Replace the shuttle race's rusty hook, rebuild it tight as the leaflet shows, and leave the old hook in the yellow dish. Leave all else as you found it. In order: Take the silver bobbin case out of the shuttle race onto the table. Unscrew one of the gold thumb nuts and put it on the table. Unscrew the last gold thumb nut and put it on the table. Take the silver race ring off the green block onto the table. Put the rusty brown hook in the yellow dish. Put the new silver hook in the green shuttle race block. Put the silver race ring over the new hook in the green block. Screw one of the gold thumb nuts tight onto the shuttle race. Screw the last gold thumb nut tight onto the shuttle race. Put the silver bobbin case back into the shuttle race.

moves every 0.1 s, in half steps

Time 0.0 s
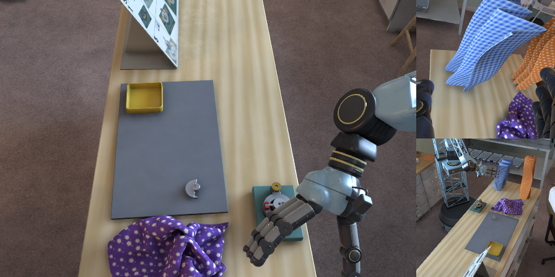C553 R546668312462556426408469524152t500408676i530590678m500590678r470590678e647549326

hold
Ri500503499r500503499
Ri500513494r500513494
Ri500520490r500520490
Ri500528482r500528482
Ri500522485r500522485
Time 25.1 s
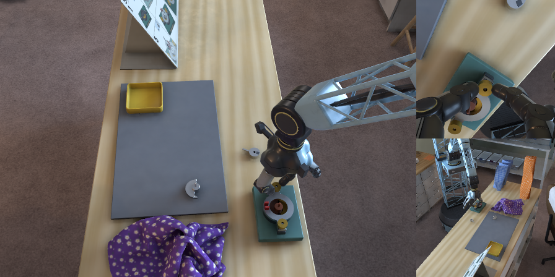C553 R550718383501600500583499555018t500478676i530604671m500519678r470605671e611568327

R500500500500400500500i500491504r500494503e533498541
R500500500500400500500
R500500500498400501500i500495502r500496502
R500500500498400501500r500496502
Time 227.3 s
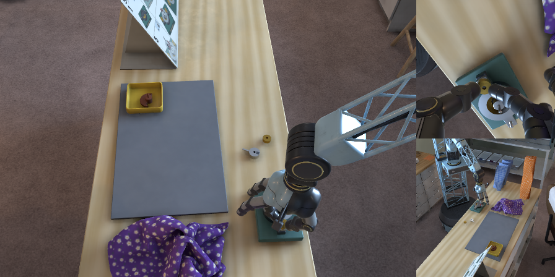C553 R550717358500600500415499553011t500480674i530595676m500514676r470598675e627563337

R504508500499576498500t500502500i500505498m500496499r500502498
R506510499499554498500i500507497m500495498r500505497
R505510497502528499500t500500501i500507496m500494498
R505512497502510499500t500501500m500492497r500504498
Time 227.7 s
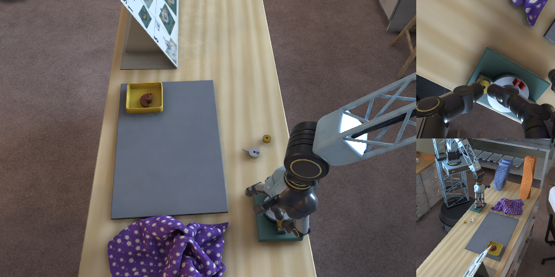C553 R551716359499600501453499588004t500485673i530601673m500512675r470602673e624561331

hold
R503512498t500502499i500499500m500490496r500499500
R503512498499498498500
Rt500499500i500504498m500495498r500505497
Rt500492502i500513492m500506501r500516490
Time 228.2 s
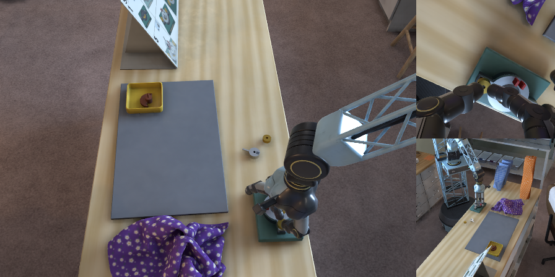C553 R551716359500600501453499589004t500485672i530603672m500512675r470603672e624561331

Rt500487503i500521486m500513503r500519487
Rt500486504i500518487m500515504r500515489
Rt500483505m500513503r500510492
Rt500482506m500505501
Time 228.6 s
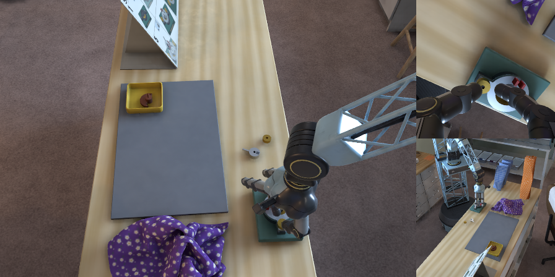C553 R550716359500600501454499589020t500482672i530624658m500526678r470622659e624562331

Rt500480506
R501506497t500490503
Rt500501500
R500500500500496500500t500505499
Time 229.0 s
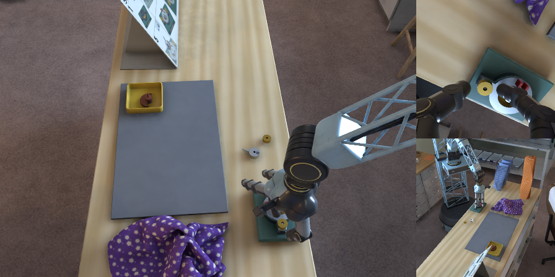C553 R551718358500600501453499588039t500465678i530625657m500527678r470624657e623562331

R500500500500476500500t500506498
R500500500500454500500
R500498500500444500500
R501498502500446500500
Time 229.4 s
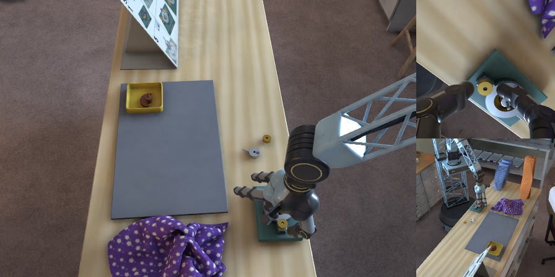C553 R551718358500600501434499575033t500470676i530625657m500527678r470624657e625563334

R500500500500466500500e514506520
hold
hold
hold
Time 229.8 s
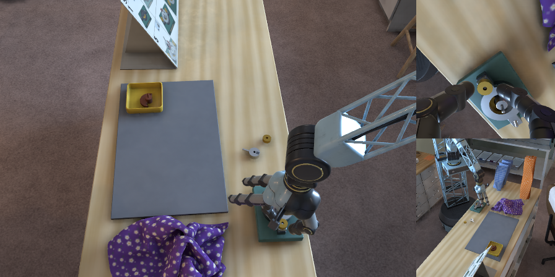C553 R551718358500600501420499560033t500471676i530625657m500527678r470624657e626563337

Rt500501500m500498500
Rt500505500m500494500
hold
Rt500505500m500494500
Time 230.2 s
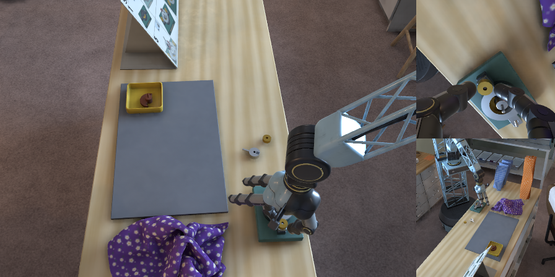C553 R551718358500600501420500560024t500474676i530625657m500522678r470624657e626563337

Rt500505500m500494500
Rt500505500m500494500
Rt500500501m500499499
Rt500503499i500499501m500494497r500499501
Rt500506497i500495504m500488495r500493506
Rt500509496i500491507m500484494
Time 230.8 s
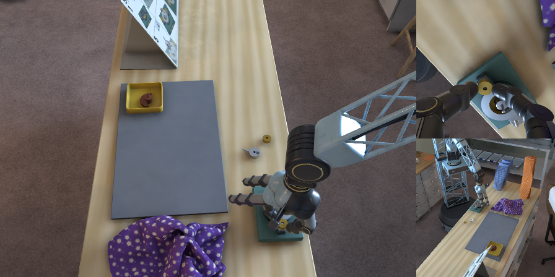C553 R551718358500600501420500560019t500477676i530624657m500520678r470624657e626563337

Ri500492507r500492506
Rt500509497i500492506r500492506
R500498500500504500500i500492506r500492506
R500498500500524500500i500492506r500492505
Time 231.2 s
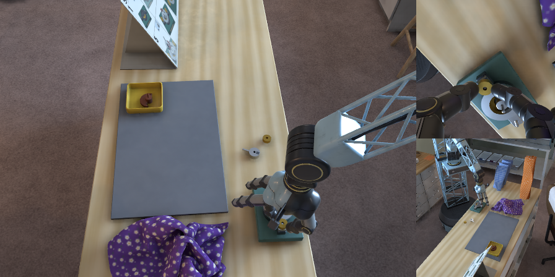C553 R551718358500600501421500561017t500478675i530613667m500518678r470613666e626563337

R502500499500546500500i500492505r500492505
R502500499500556500500r500492505
R500500500500554500500i500497501r500492505
R500500500500534500500i500496502r500492505
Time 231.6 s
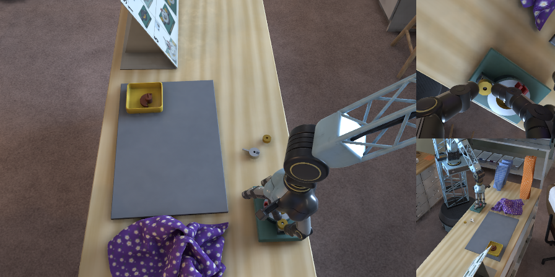C553 R551718358500600501449500586017t500478675i530605672m500519678r470604672e624562332

Ri500494503r500493503
Ri500493504r500496502
hold
Rt500506498m500489496r500498501
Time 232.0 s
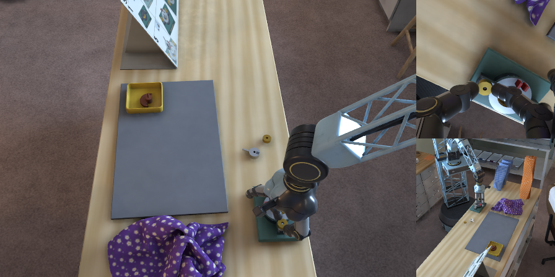C553 R551718358500600500453500588017t500478675i530599675m500519678r470598675e623562332

Rt500502499i500501499m500496499r500499500
Rt500499500i500503498m500501500r500501500
Rr500502499
Rt500499500m500501500
R500500500t500499500
Rt500497500m500502500
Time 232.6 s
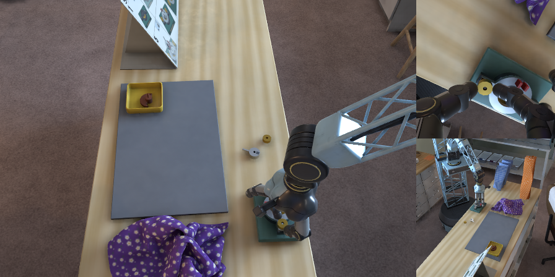C553 R551718358500600501453500588022t500476676i530601673m500521678r470598675e623562332

Rt500492500i500508496m500508499r500509495
Rt500491500i500515491m500509499r500516490
Rt500495500i500516489m500506500r500518489
Rt500499500i500513490r500516489
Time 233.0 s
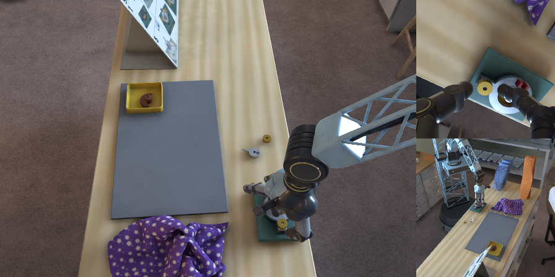C553 R551718358500600501453500588037t500468676i530613666m500529678r470611667e623562332

Ri500510492r500512491
Ri500508494r500508493
hold
R500496500i500502498
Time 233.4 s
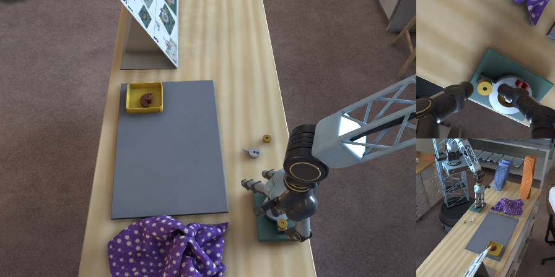C553 R551718358500600501453500588036t500469676i530624657m500529678r470623658e623562332

R500478500r500502499
R501454502
R501438513500498500500
R499436531500496500500
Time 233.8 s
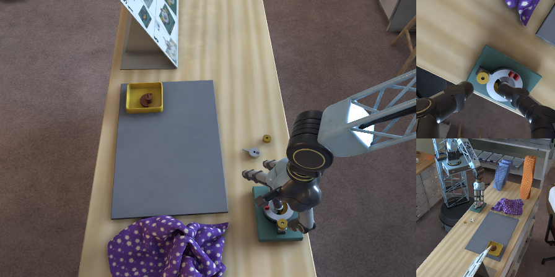C553 R551707360500600501452499588036t500469676i530624657m500529678r470625657e628558329

R498460565500490500500
R497490596500484500500
R497518617499482498500e498540574
R496528624500482500500
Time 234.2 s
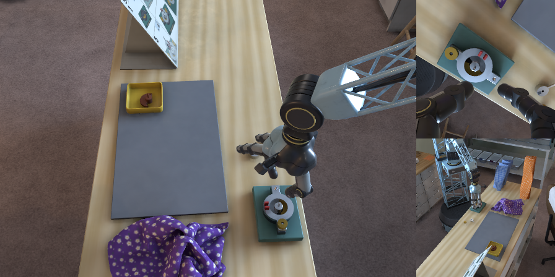C553 R550705378500600501444500583036t500469676i530624657m500529678r470625657e630562338

R496532624500482500500
R496534624500480500500
R496534624501480502500
R495532622501482502500
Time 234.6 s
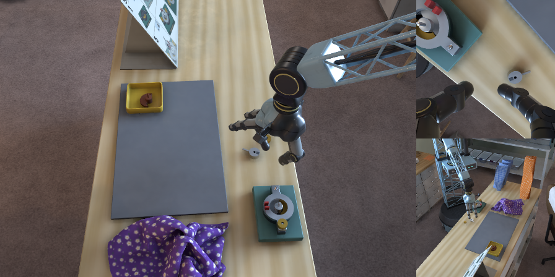C553 R550713408500600500431501572036t500469676i530624657m500529678r470625657e629575355

R495532620503482501500
R495536613503482501500
R497538584503486501500
R500536553503492501500
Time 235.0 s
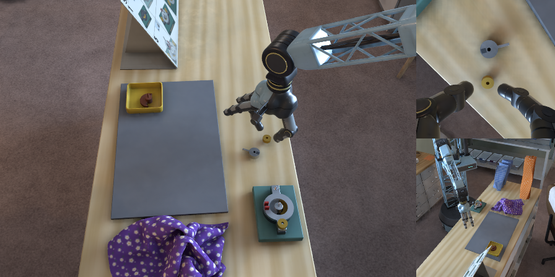C553 R550720428501600500423501564036t500469676i530624657m500529678r470625657e627590368

R498522522e501524518
Re504506507
hold
hold
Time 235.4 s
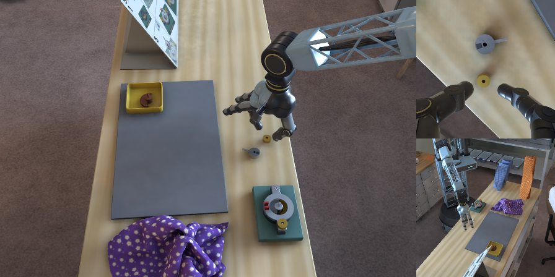C553 R550723431501600501422500563036t500469676i530624657m500529678r470625657e627593371

hold
hold
R502512499
R503524498
R502528496
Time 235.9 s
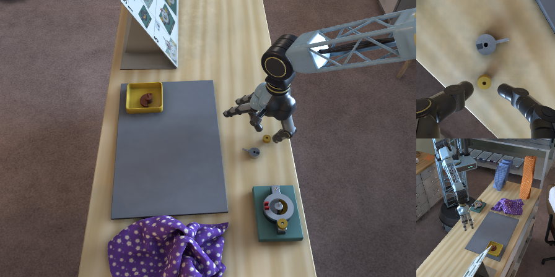C553 R550725431501600501422500563036t500469676i530624657m500529678r470625657e627594371

R501522497
R501516497
R502514499
hold
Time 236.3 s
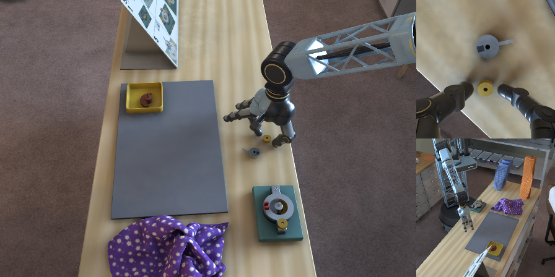C553 R550729431500600501422500563036t500469676i530624657m500529678r470625657e626596372

R500504500
hold
hold
R500502500
R500500500
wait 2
Rt500503500m500497500
Rt500504500m500495500
Rt500504500
Rt500504500m500495500
